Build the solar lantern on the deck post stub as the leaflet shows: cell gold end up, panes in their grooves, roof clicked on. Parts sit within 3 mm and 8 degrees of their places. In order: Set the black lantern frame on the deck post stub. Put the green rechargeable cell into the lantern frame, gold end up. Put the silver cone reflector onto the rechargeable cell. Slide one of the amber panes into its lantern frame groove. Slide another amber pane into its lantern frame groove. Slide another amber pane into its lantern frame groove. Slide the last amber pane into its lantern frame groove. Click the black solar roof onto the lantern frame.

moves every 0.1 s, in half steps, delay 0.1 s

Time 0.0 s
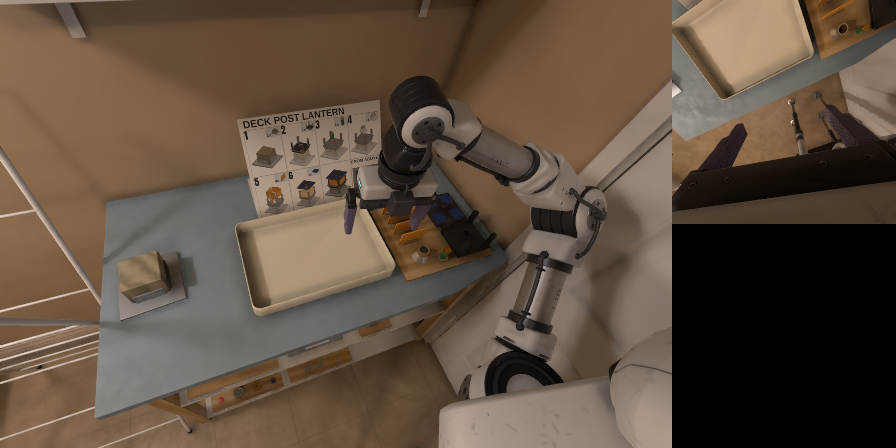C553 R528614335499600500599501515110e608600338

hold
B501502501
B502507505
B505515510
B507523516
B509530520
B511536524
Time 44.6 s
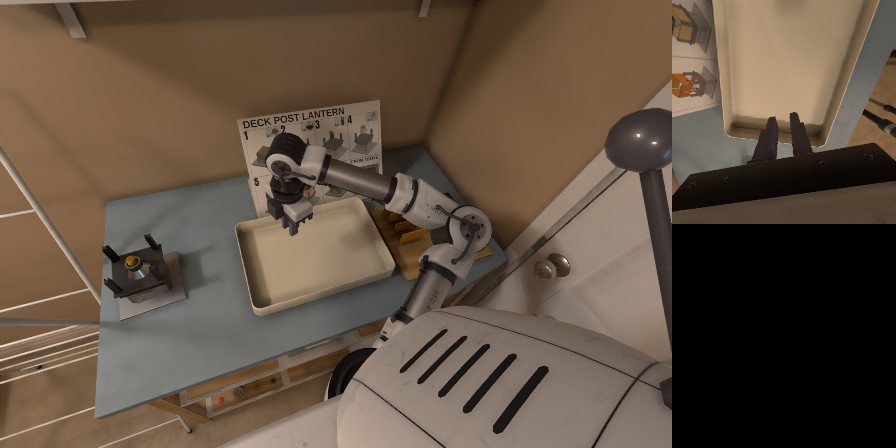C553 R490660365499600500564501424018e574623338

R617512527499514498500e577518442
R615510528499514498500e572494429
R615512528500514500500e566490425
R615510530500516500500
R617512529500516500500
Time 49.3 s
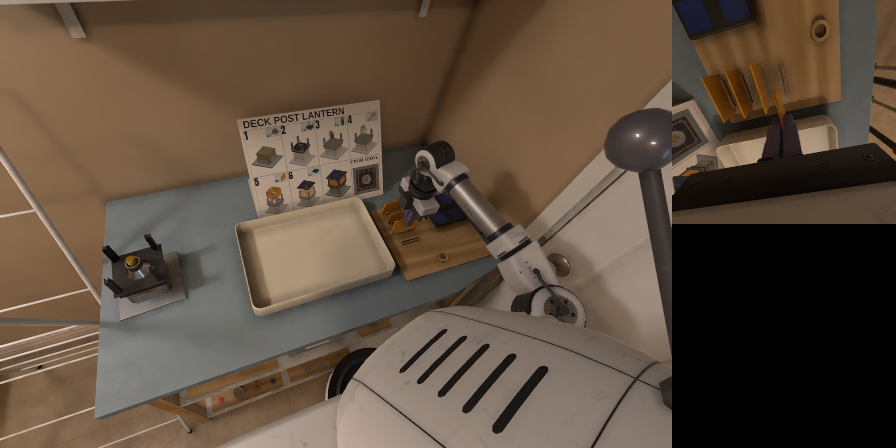C553 R557670382501600500534500406002e603628306

R382476480
R382480480502498499500
R382480480
R382480480
R381482478500498500500
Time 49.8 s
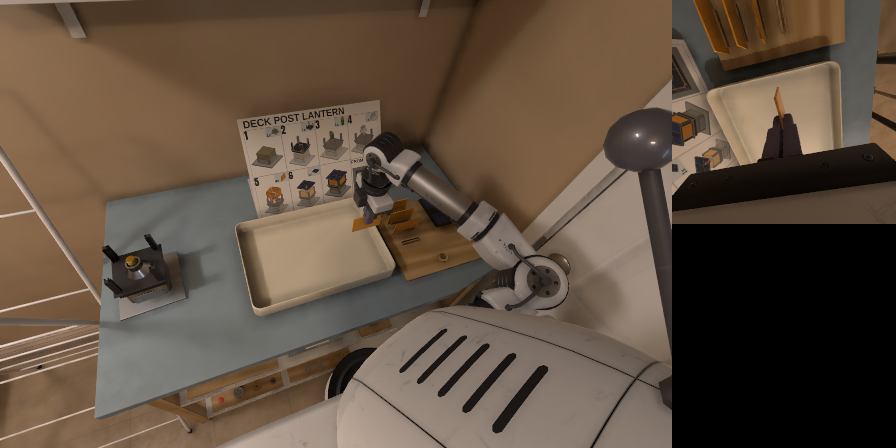C553 R527664377503600501535500406002e593621317

R382482480
R382480480501498497500
R382480480e429490569
R382480480e425496568
R382482480500498500500
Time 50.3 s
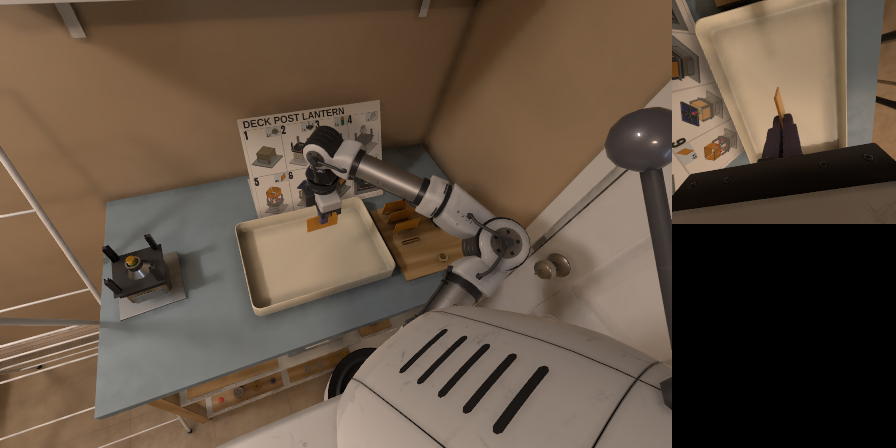C553 R498659371504600501537500407002e577616333

R382480480
R382480480502498499500e404500559
R382480480502498499500e401508556
R382484480
R382480480502498499500
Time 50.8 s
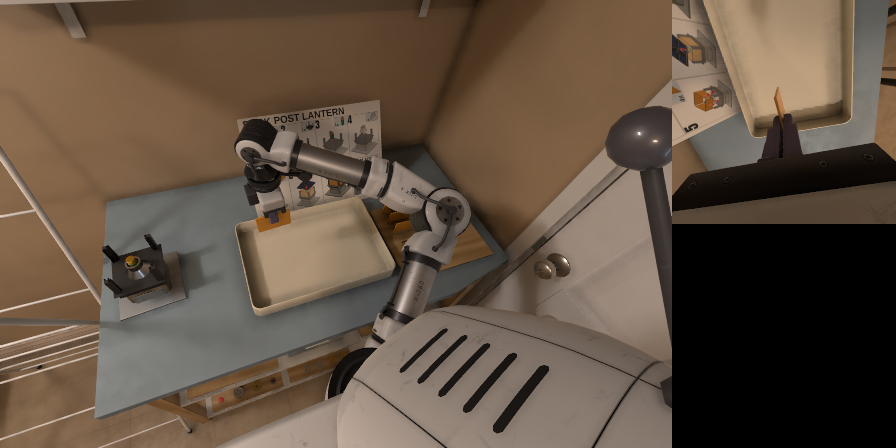C553 R468655366505600502538500407002e552613346

R382480480502498499500
R382480480
R382482480500498500500
R382480480502498499500
R380480480502498499500
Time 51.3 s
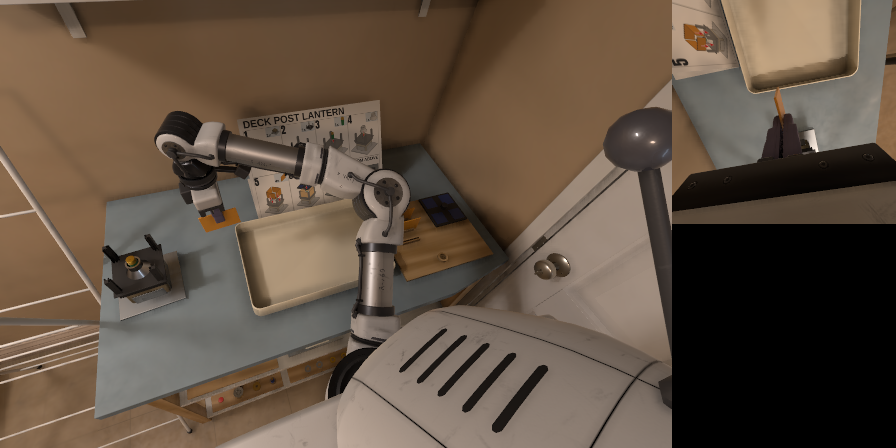C553 R438650361507600502539500408002e523609349

R380482480502498499500
R382482480
R382482480502498499500
R380484480502498499500
R382490481
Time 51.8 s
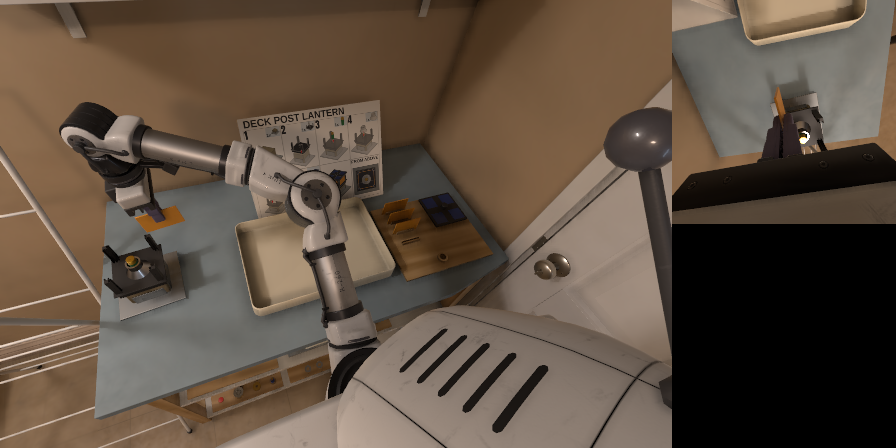C553 R409645355508600503541500409002e491610342

R396500485502498499500
R414512487
R446534492
R474550499
R495546504
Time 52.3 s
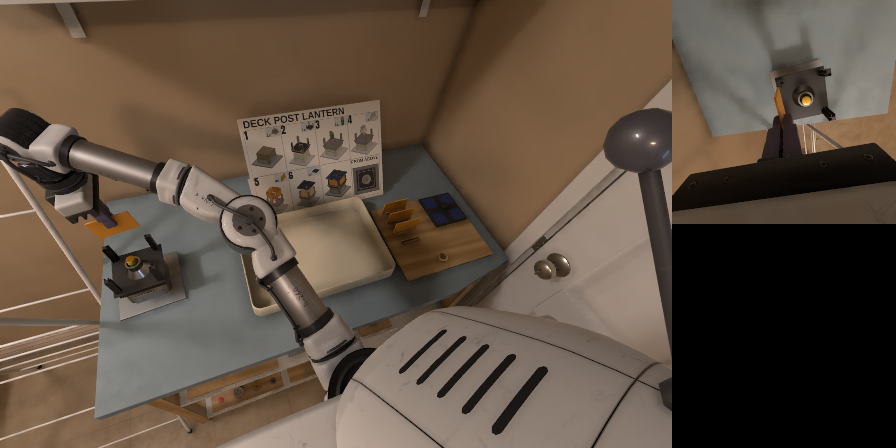C553 R390649352508600504541500409002e471616333

R499530503
R500514500
hold
hold
hold
hold
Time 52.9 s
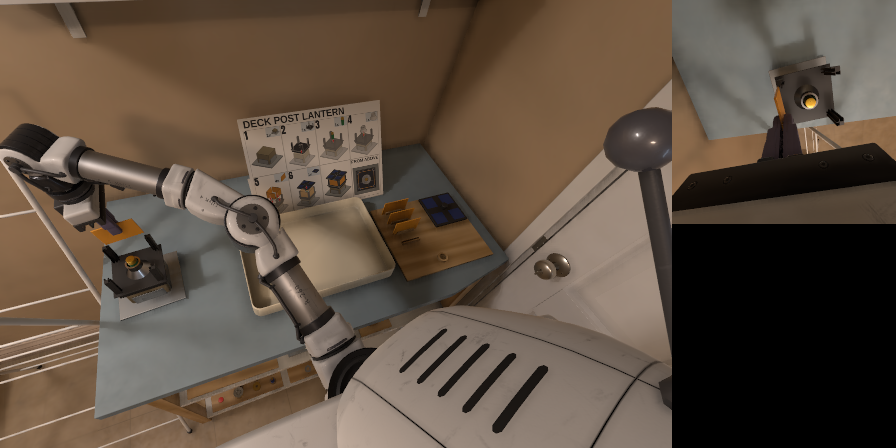C553 R390654352508600504541500409002e472617335

R500508500499498498500
R501516497
R499516496
R497512497
R497510499
R500518500
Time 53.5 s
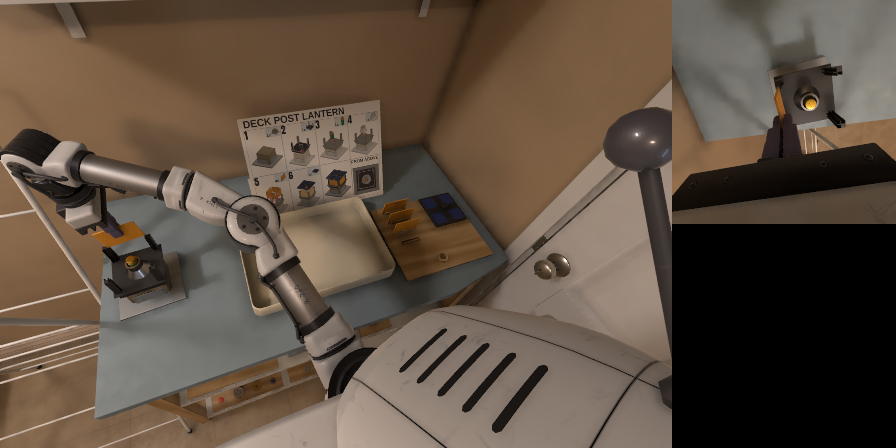C553 R390656352509600504542500409002e472619335

R503530503496500508500
R505544502492500514500
R505550502492500514500
R502550499496500508500
R500540500
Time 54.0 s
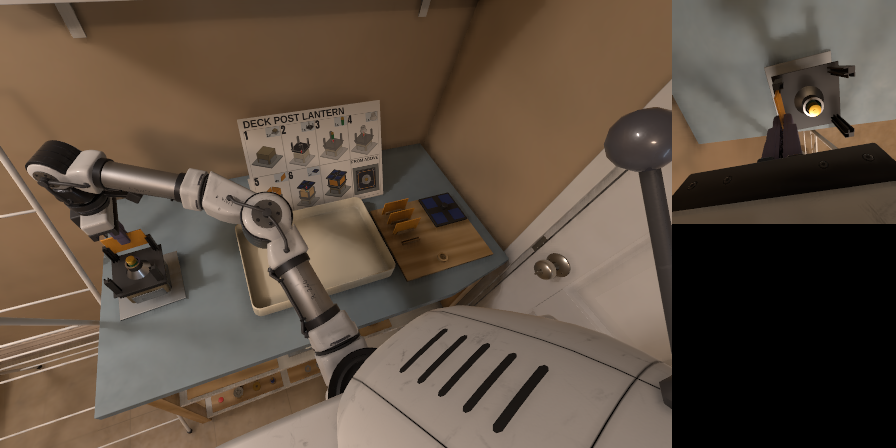C553 R391666352502600500542500409002e479623342

R500526500
R500512500
hold
hold
R500502500499500498516
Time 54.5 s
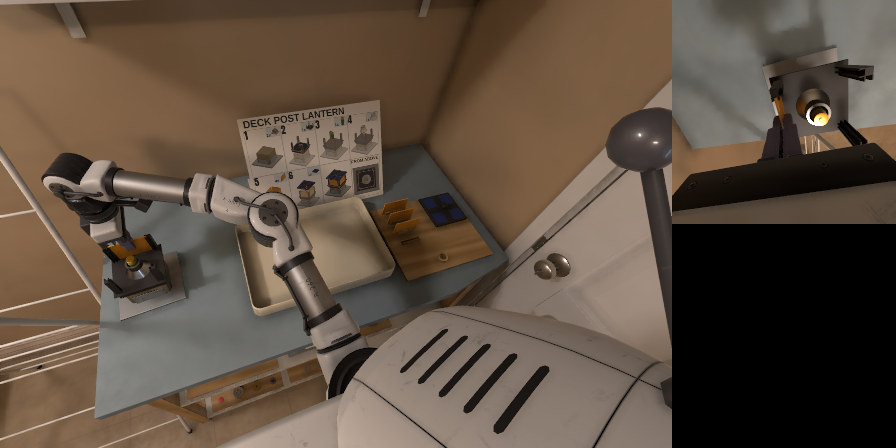C553 R391670352501600500542500409002e480624343

hold
hold
hold
hold
hold
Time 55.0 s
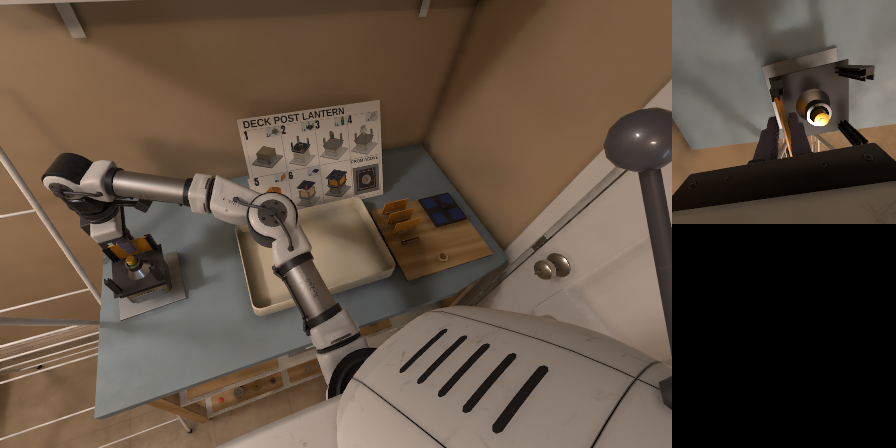C553 R391671352501600500542499409018e479625343

hold
hold
R500472500
R504442500
R520412503
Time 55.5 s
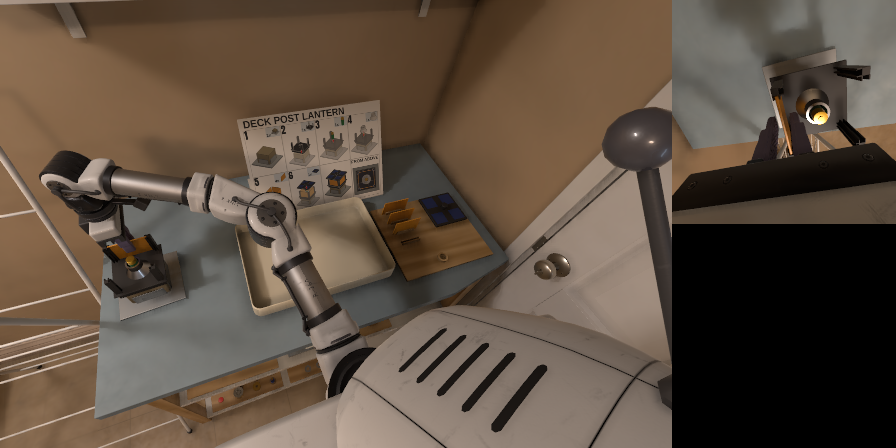C553 R391665352501600500542499409018e479622342

R542408510500502500500
R573426520
R599456525500502500500
R615486528
R619502527500502500500
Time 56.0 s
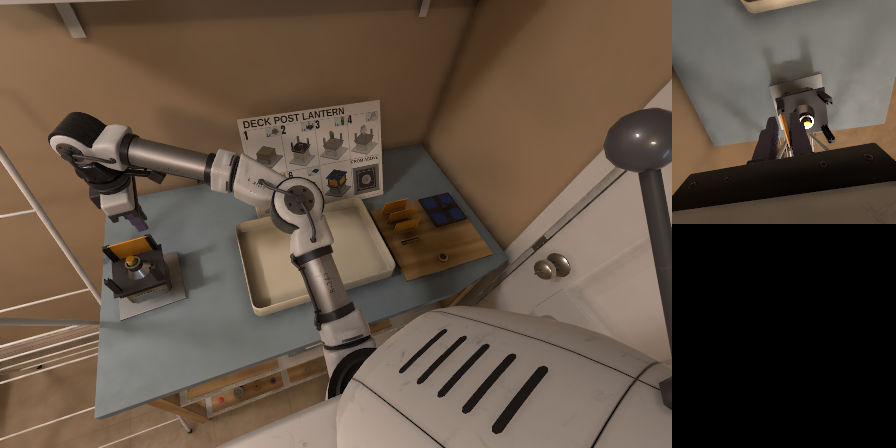C553 R409650357501600501541500409018e496614346

R619512527e622490525
R619514527
R619514529
R619514527498502501500
R617514529
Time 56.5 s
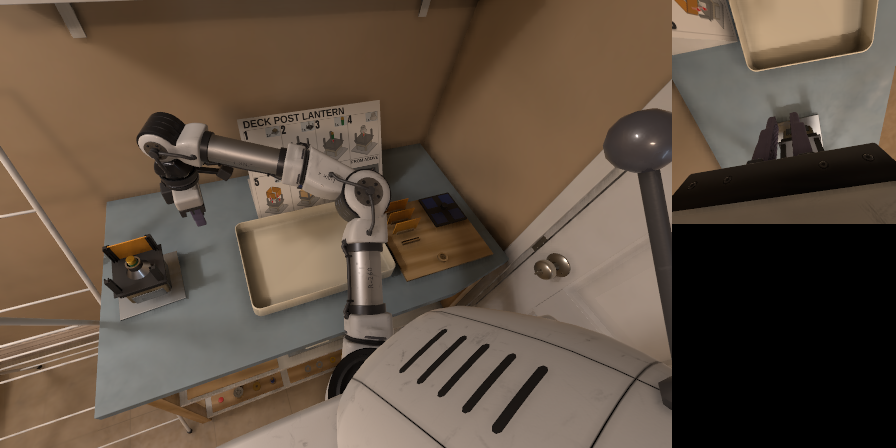C553 R439653364500600501540500408018e527613350

R617514527
R617514527499502498500
R619516527
R619514529499502498500
R619514529500502500500
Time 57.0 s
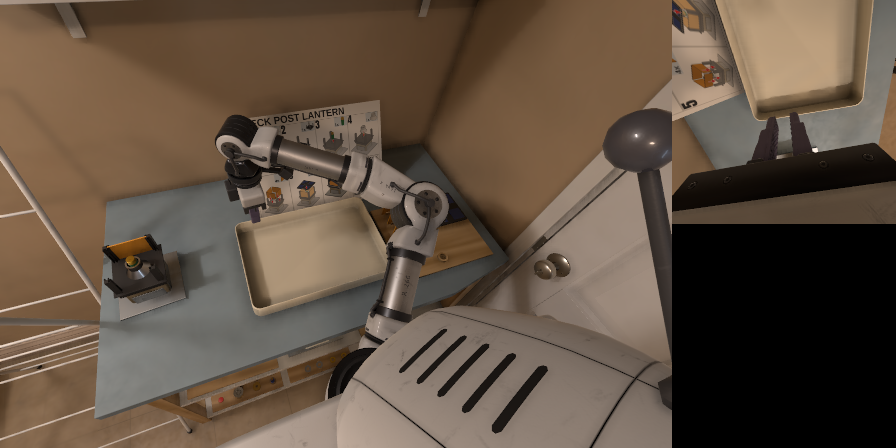C553 R468657371500600501539500408018e554616347

R617512527500502500500
R616514526
R617514527499502498500
R617514527
R617514527500502500500
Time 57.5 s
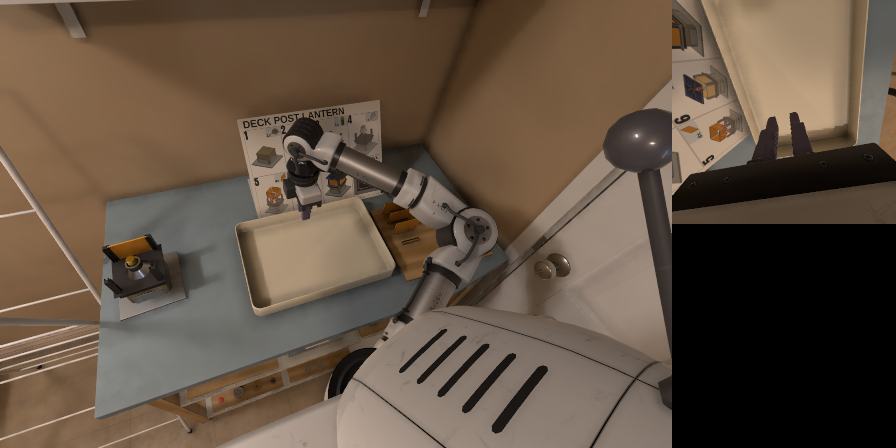C553 R497660378500600501537500407018e576622337

R617512527500502500500
R617512527
R617512527499502498500e552512451
R617514527e548490440
R617514527500502500500e541488442
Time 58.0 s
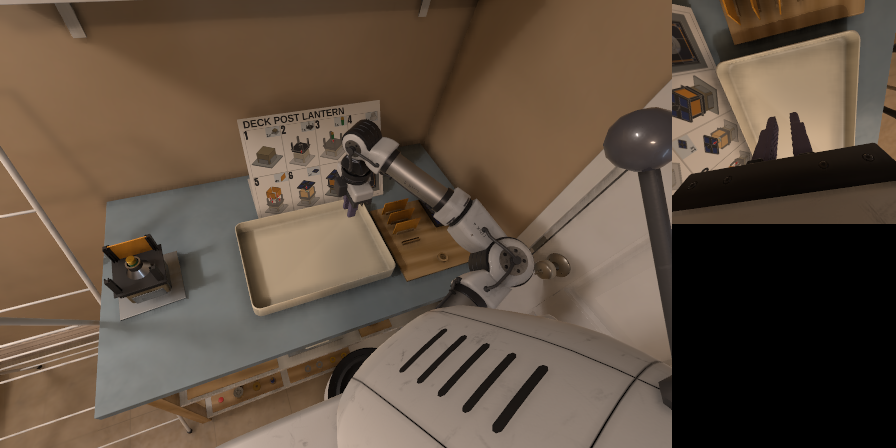C553 R527664385500600500536500407018e591626324

R617514527500502500500e537502450
R617514527
R617516527500502500500
R612518527
R601524525
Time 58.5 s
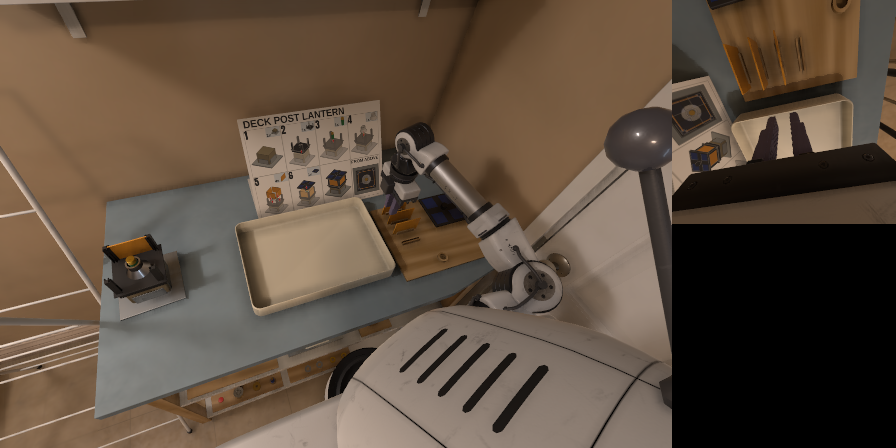C553 R556667392499600500535501406018e599630314

R582530521499502498500
R554542514
R530552506
R511546502
R504530500
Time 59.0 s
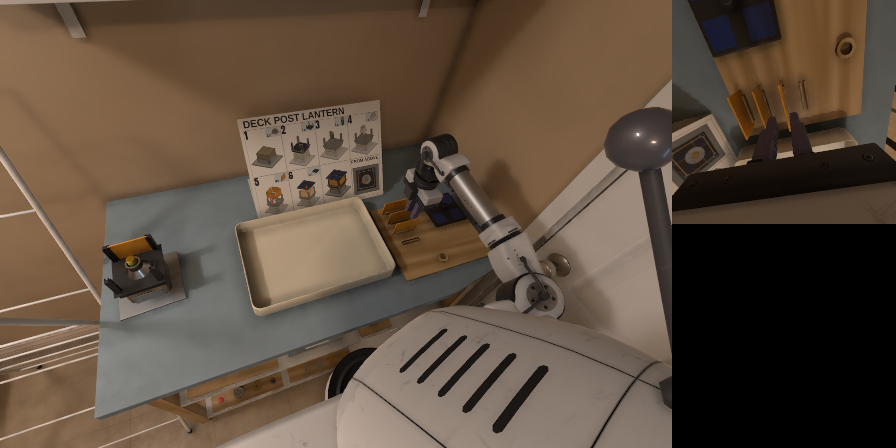C553 R569678395500600500534500406018e602635312

R498514501
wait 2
R500500500
hold
R502514499
R501538497501500502500
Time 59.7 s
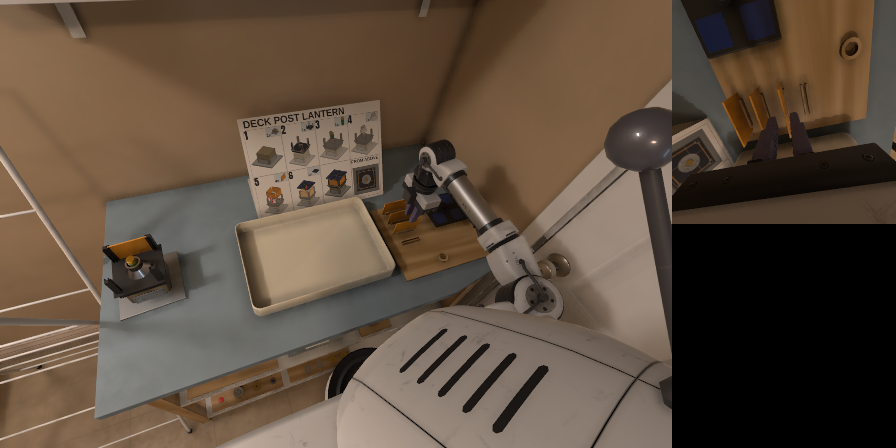C553 R569680395500600500534500406018e602637311

R501550497
R499544498
R500526500
hold
hold
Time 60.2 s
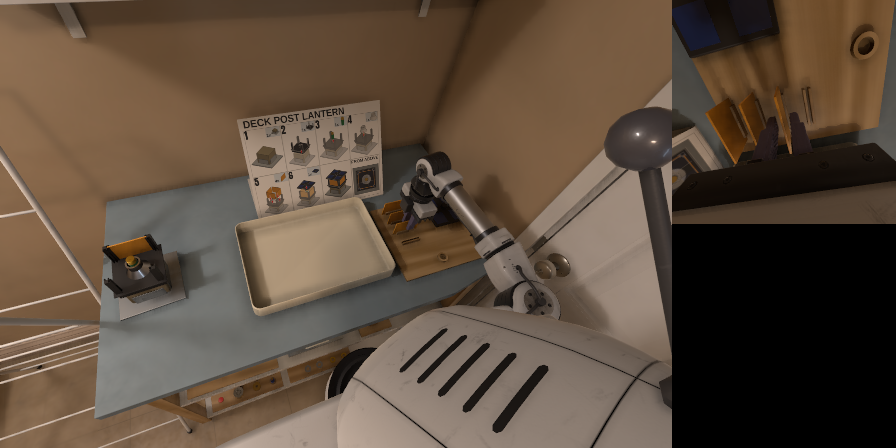C553 R569689394500600500534500406018e603641311

hold
R500500500500500500482
hold
hold
hold
hold
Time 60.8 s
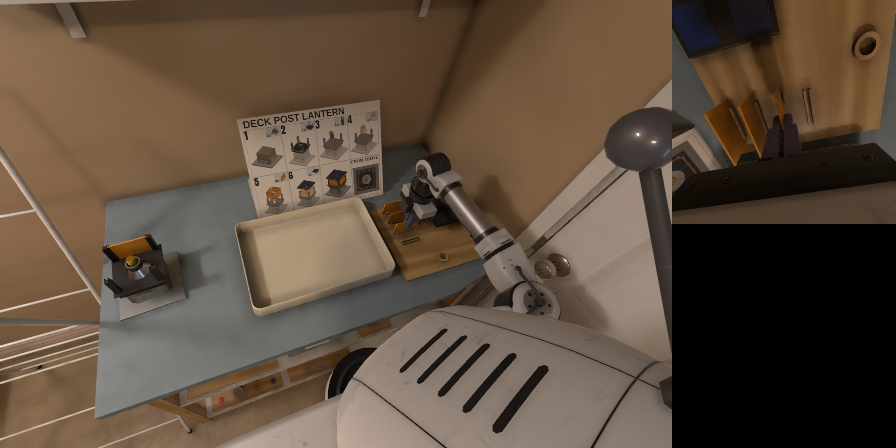C553 R569689394500600500534501406002e603641311

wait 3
R500472500
R495444498
R475418490
R450416480499498498500
R421430471
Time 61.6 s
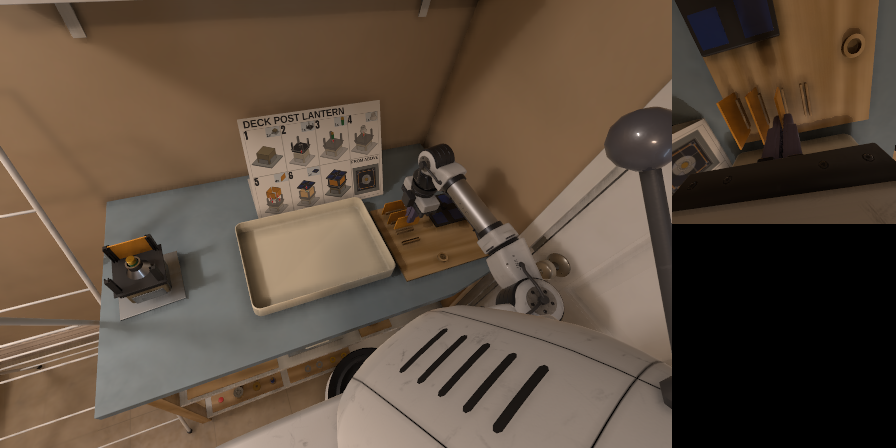C553 R566677393500600501534501406002e602634311

R402452466499498498500
R394468460
R391476459502498499500
R390480457
R389480460500498500500
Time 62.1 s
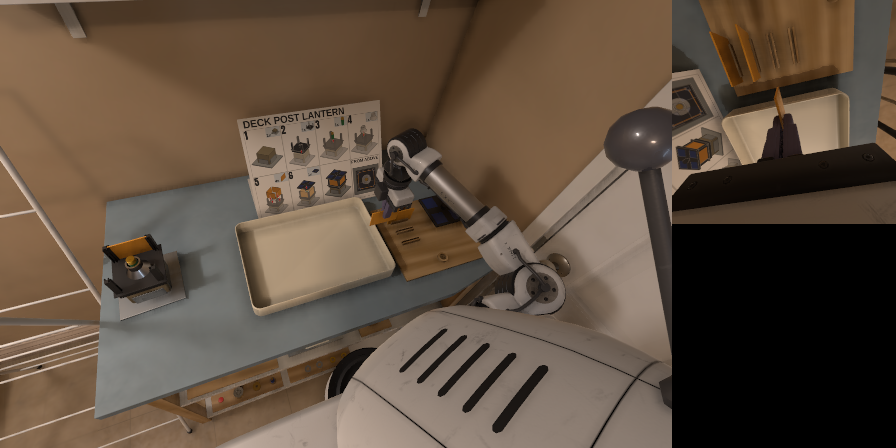C553 R541667384501600501535501407002e597626316

R389480460499498498500
R389482460
R389480460
R389480460500498500500
R389480460
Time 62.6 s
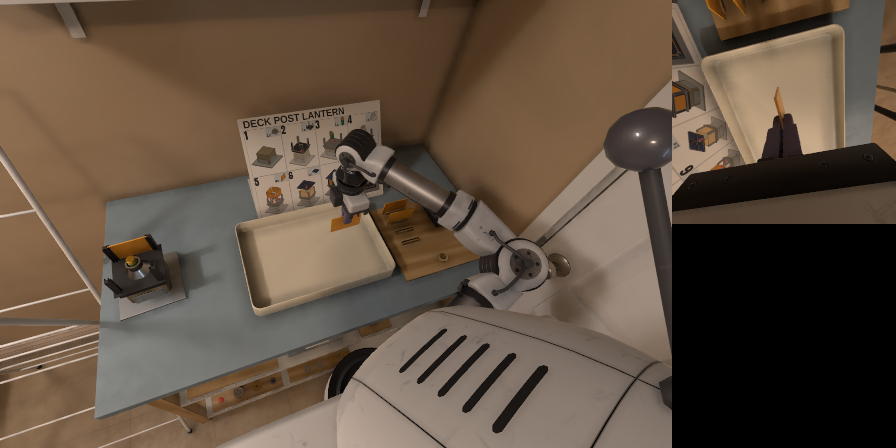C553 R513662374503600501536500407002e586619326

R389482460
R389480460502500499500e429480552
R389480460502498499500e421494559
R390480462
R392482461499498498500
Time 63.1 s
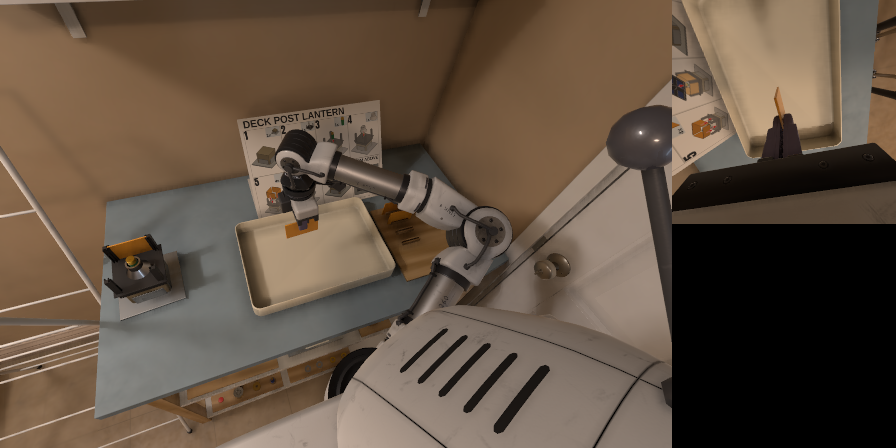C553 R486657363504600502538501407002e567614338

R389480460e401496549
R389482458e396502547
R389482460500498500500e395494534
R390480462502498499500e392480519
R389480460502498499500e385500523
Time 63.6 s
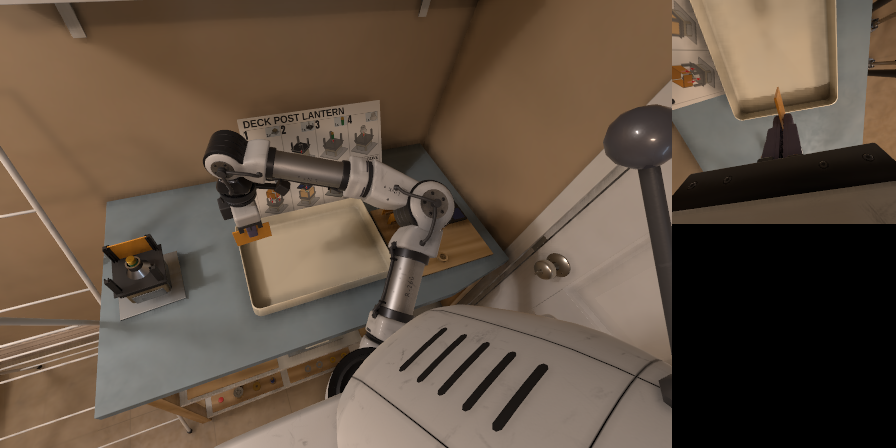C553 R458652353506600502539500408002e541611348

R389482460502498499500e383506518
R389482460
R389480460502498499500
R389480460
R389482460502498499500
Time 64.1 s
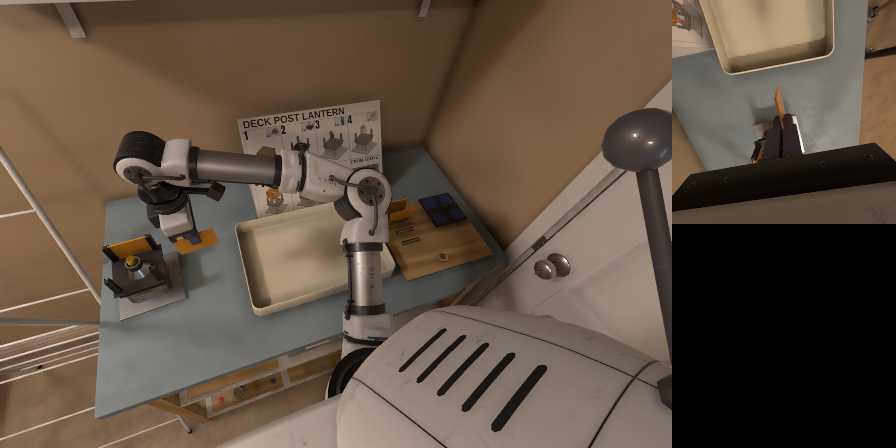C553 R430647343507600503540500408002e512609348

R389484460
R392488461
R402498466500498500500
R419512472
R450534484
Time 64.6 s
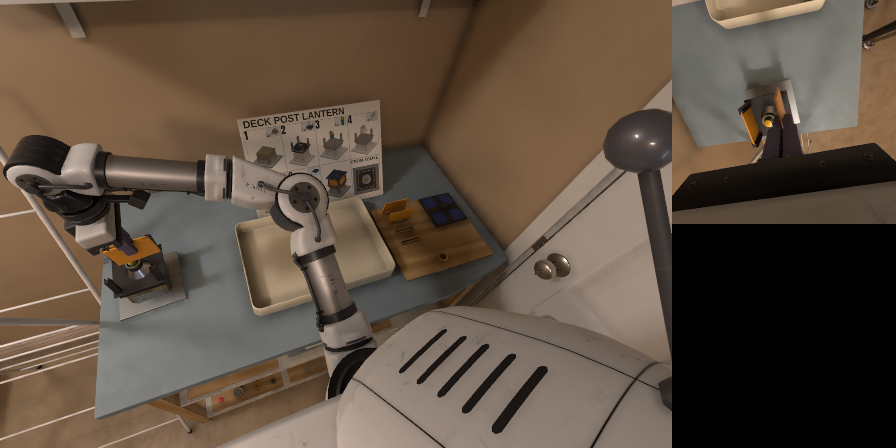C553 R404645333508600503541500409002e485610339

R476550494
R494546500
R500530500500500500500
R500514500
hold
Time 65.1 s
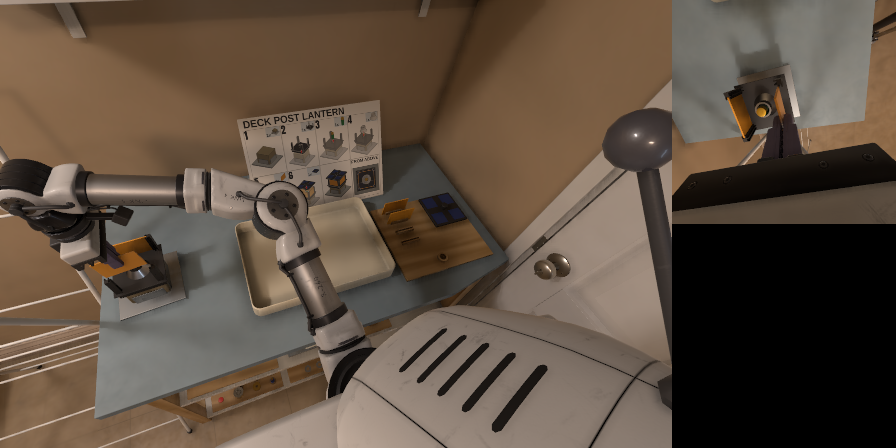C553 R400654331508600504541500409002e483614340

hold
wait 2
R504508499
R506514498
R501514497
R497508499
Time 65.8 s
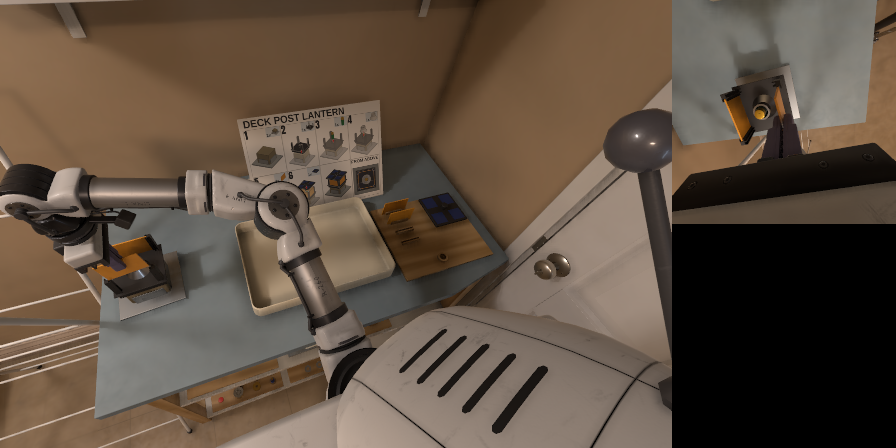C553 R400656331508600504542500409002e484614341

R496510500
R500518500
R503532501496500508500
R505542502493500515500
R505550502492500514500
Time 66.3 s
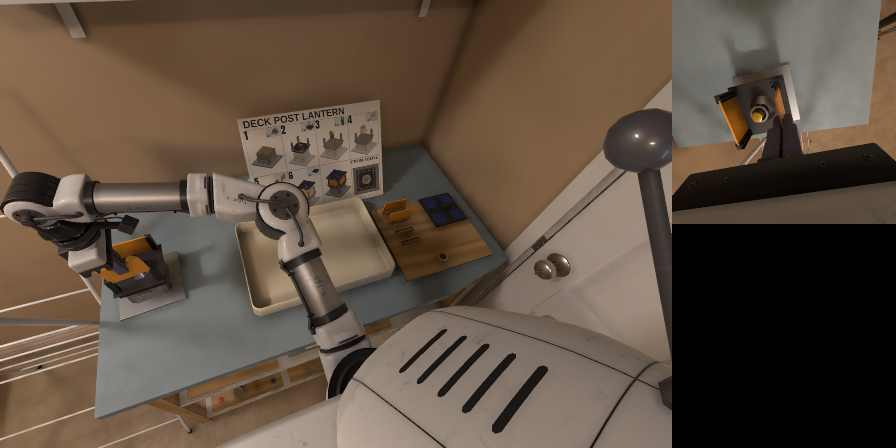C553 R400661331505600502542500409002e487617344

R503552501496500508500
R500542500
R500526500
hold
hold
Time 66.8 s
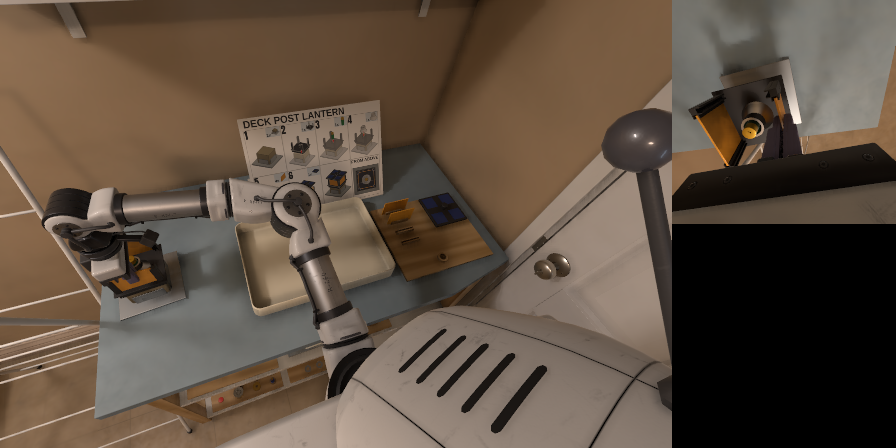C553 R400670331500600500542500409002e490621347

R500502500
hold
hold
R500502500500500500516
hold
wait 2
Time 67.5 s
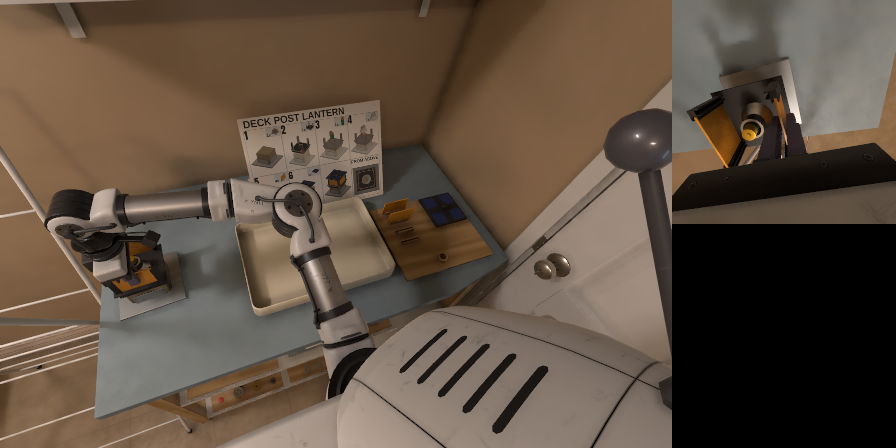C553 R401671331499600500541500409018e490621347

hold
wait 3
R500472500
R503442501
R517414506
R538408516
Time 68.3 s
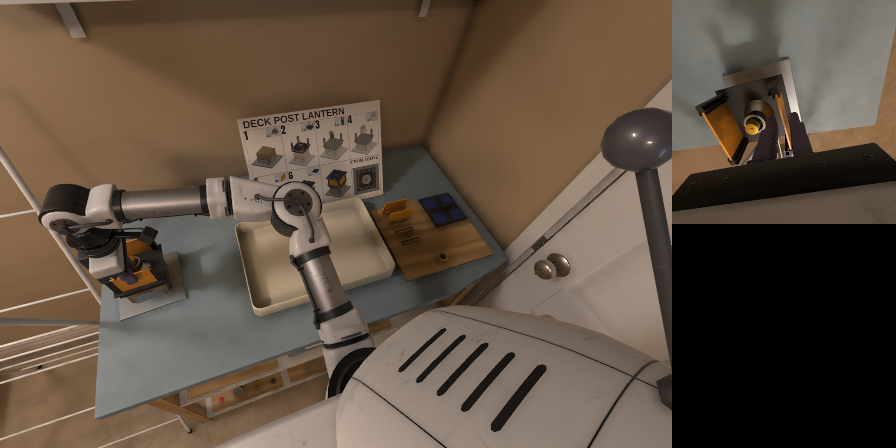C553 R401663332500600500541500409018e490617346

R567426531499502498500
R590454542
R605486547
R609502547500502500500
R611512547
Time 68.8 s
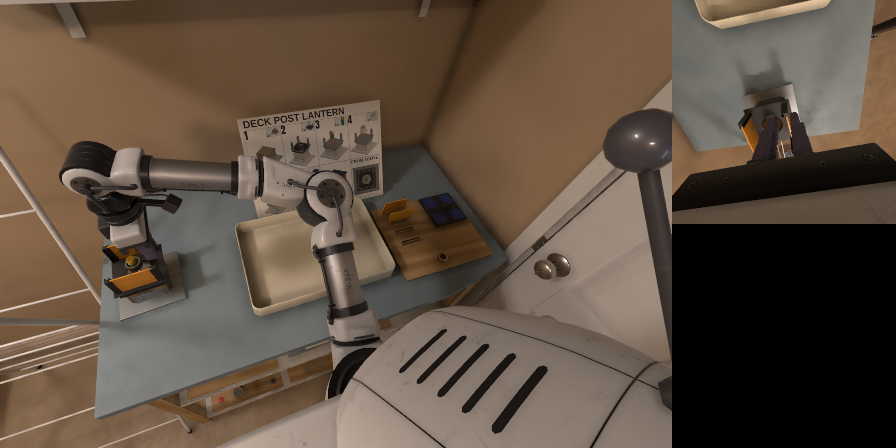C553 R420651340500600500541500409018e511613350

R610514549
R610514549
R609514547499502498500
R609514547
R609514547
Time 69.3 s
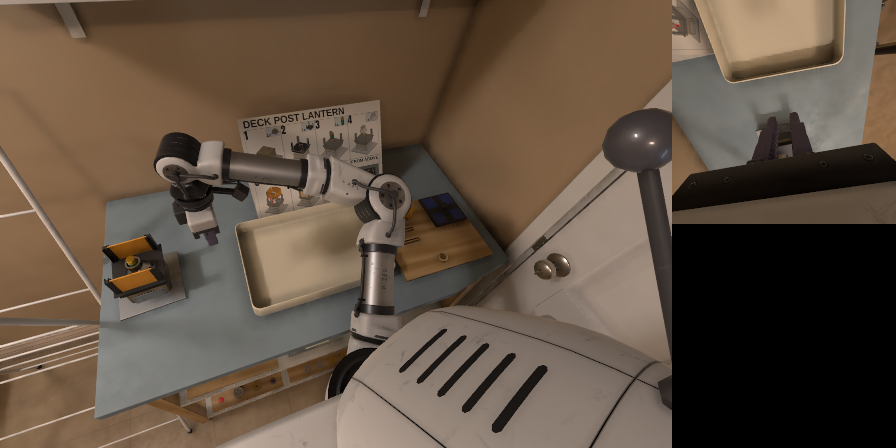C553 R448654352500600500539500408018e539617351

R609514547500502500500
R609514547
R609514547
R609514547499502498500
R609514547e585508458
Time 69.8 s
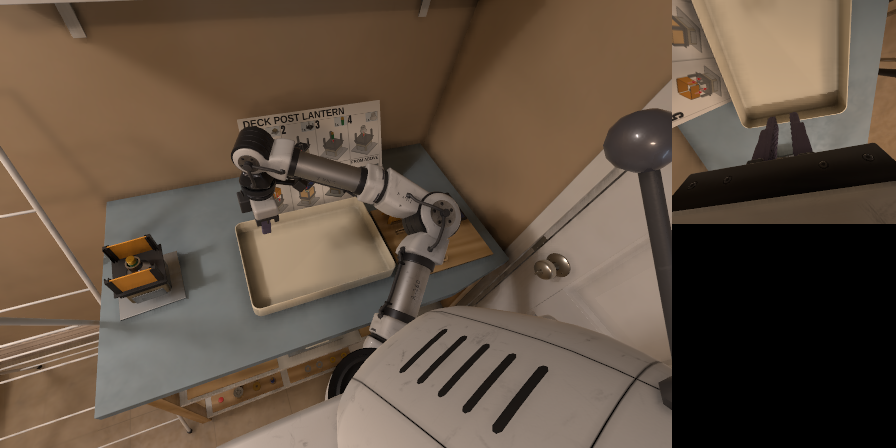C553 R475657364499600500538500408018e563624346

R607512548e579492449
R607512548e573498450
R607512548500502500500
R609514547
R609514547e553494448
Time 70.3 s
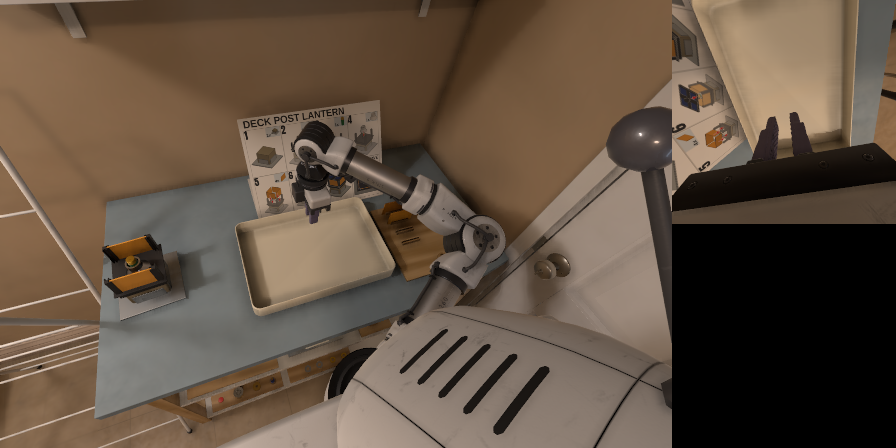C553 R502661376499600500537500407018e581626334

R608514545501502497500e547490449
R609512547e540500458
R607514548500502500500e536520470
R607514548
R606514546500502500500e525502469
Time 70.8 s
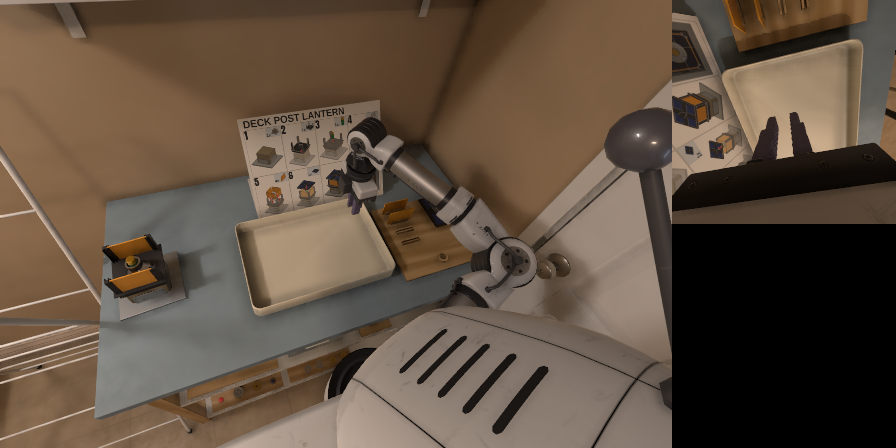C553 R529664388499600500536500407018e591628324

R607514548e517488470
R609514547e513492478
R605518547
R594524540499502498500
R576532534
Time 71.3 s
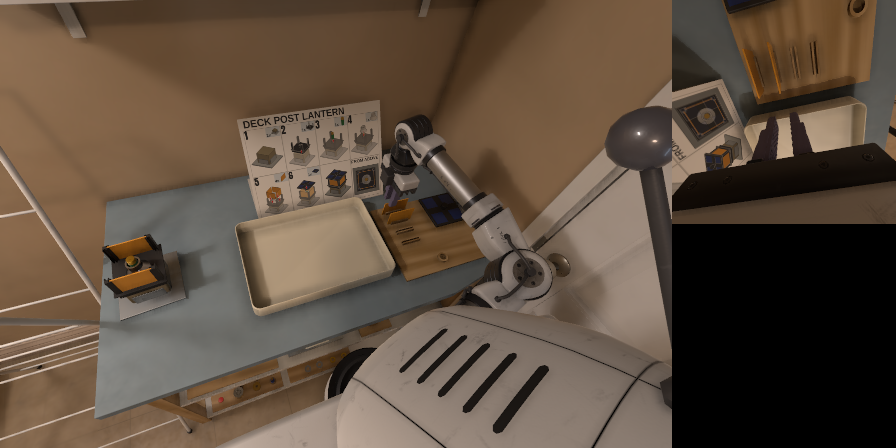C553 R556668400499600500535500406018e595628320

R549542523
R526552514502500499500
R508546505
R503530501
R500514500
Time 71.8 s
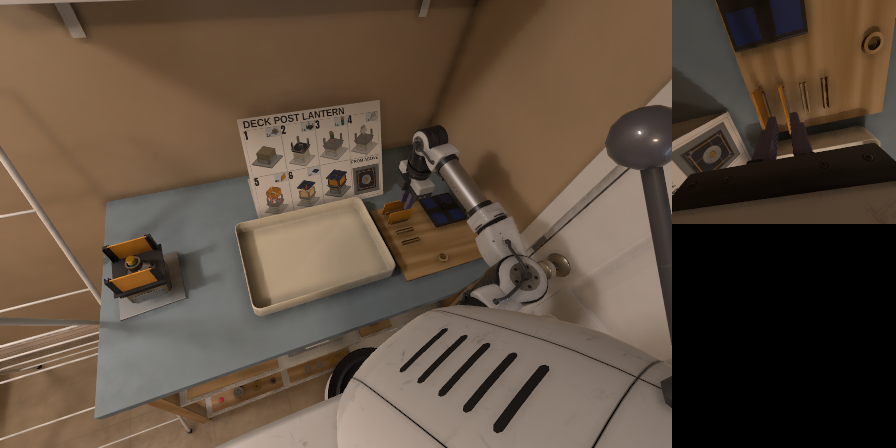C553 R565678404500600500534500406018e596634320

hold
R498500501
hold
hold
R501524497
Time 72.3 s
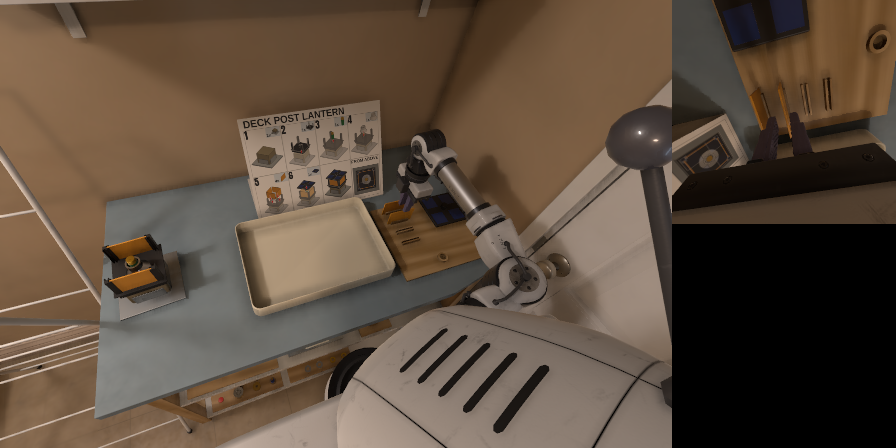C553 R565679404500600500534500406018e597634320

R500548496
R500554496498502501500
R499536498
R500518500
hold
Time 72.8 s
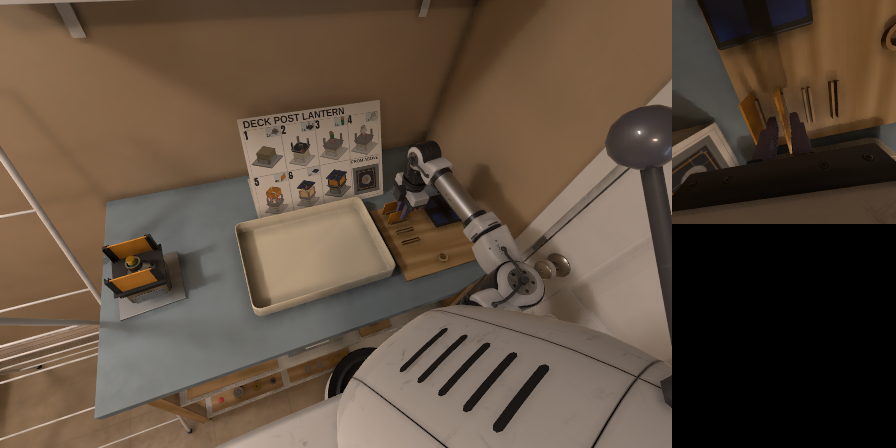C553 R565689404500600500533500406018e598638319

hold
R500498500500500500482
hold
hold
hold
hold
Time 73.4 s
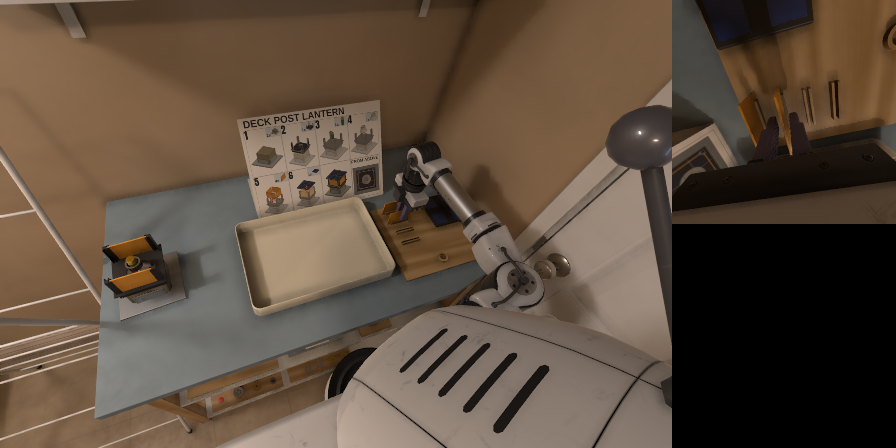C553 R565689404500600500533500406003e598638319

hold
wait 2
R500474500
R497444499
R475420490500508500500
R450416480500516500500
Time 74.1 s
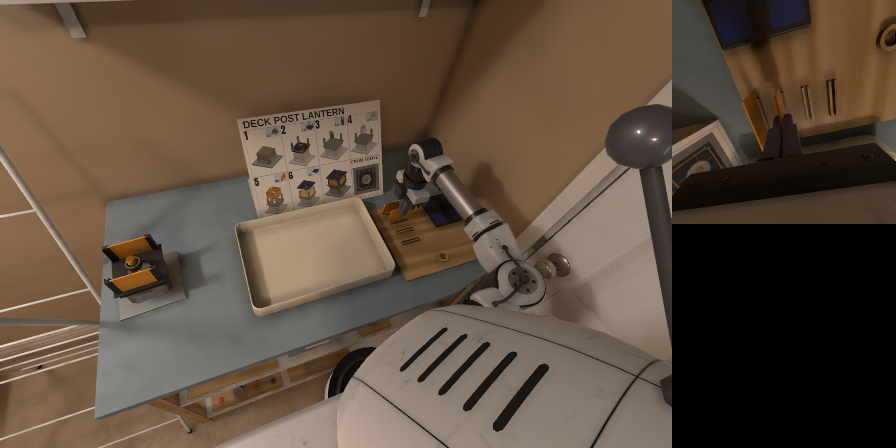C553 R565682403500600500533500406002e597634319

R421430471499522498500
R404450465499524498500
R392470461499526498500
R389478460499526498500
R389482460499526498500
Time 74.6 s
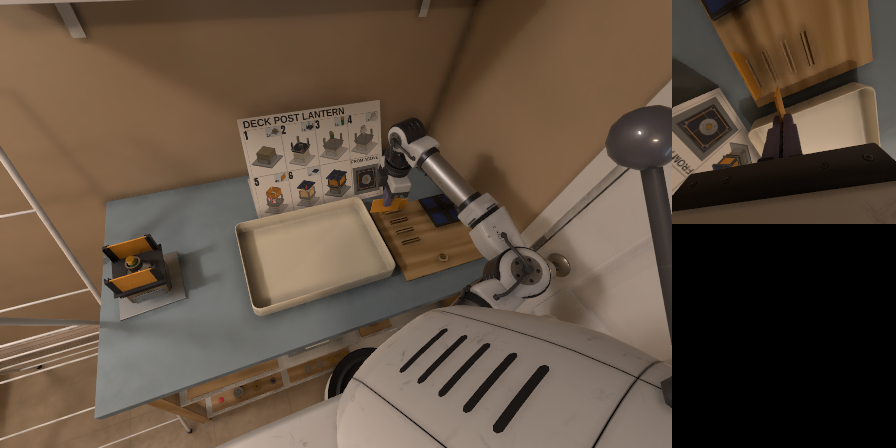C553 R543668395501600500514499401002e592624322

R389482460500526500500
R389482460500526500500
R389482460498526501500
R389482460497526499500
R390482462499526498500e448490543
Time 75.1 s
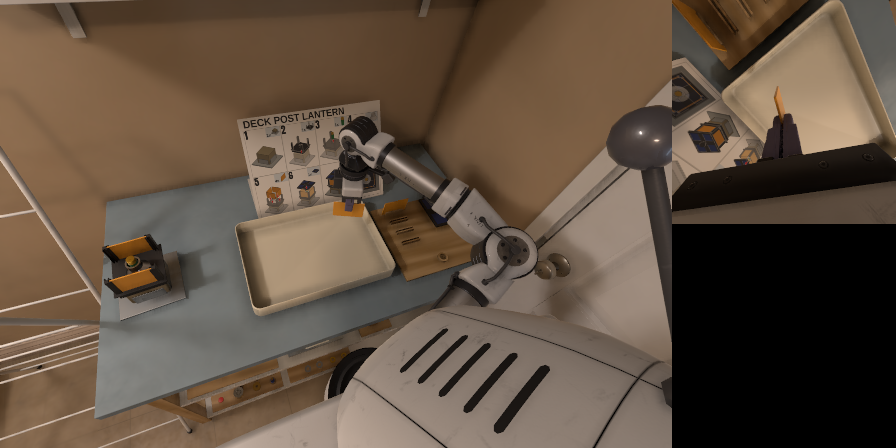C553 R515663385502600498491499400002e581616329

R389482460500526500500e443496547
R390482462500526500500e439492544
R390480462500526500500e432496546
R389482460499526498500e425494545
R389484460499526498500e419484536
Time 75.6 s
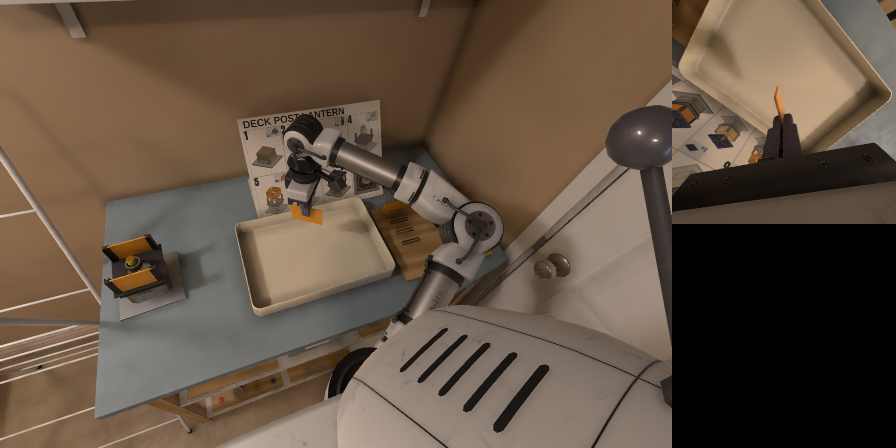C553 R487659375503600498469499405002e565615340

R389482460499526498500e415486536
R389480460500526500500e411500537
R389482460500526500500e407494530
R390484462500526500500e402498528
R389482460500526500500e398502525
